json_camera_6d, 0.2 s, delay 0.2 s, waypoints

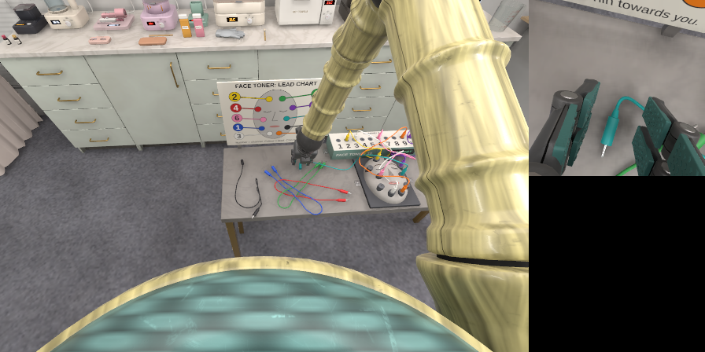R 148 -71 1010, 2 21 98, 100 3 -3, 44. Base. Camera 810, 0 -60 -80
{"arm": {"position": [0.148, -0.071, 1.010], "rotation": [0.031, -0.978, 0.207, 0.999, 0.026, -0.025], "gripper": 0.044}, "base": [0.000, 0.000, 0.000]}

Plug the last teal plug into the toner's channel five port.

{"arm": {"position": [0.149, -0.060, 1.025], "rotation": [0.029, -0.978, 0.207, 1.000, 0.025, -0.018], "gripper": 0.022}, "base": [0.000, 0.000, 0.001]}
